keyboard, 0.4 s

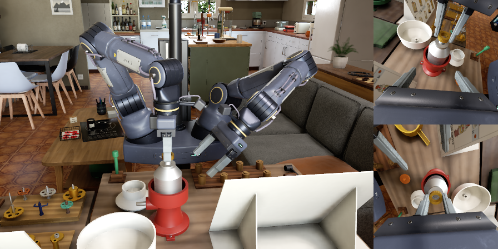R -51 379 762, 0 100 0, 1 0 -100, 33. L 53 414 783, -70 69 -15, -31 -12 94, 100. Base. Camera 614, 0 36 93, 100 0 0

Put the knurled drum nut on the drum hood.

R> x32 L> a31 f2 s18 k6 e11 j10
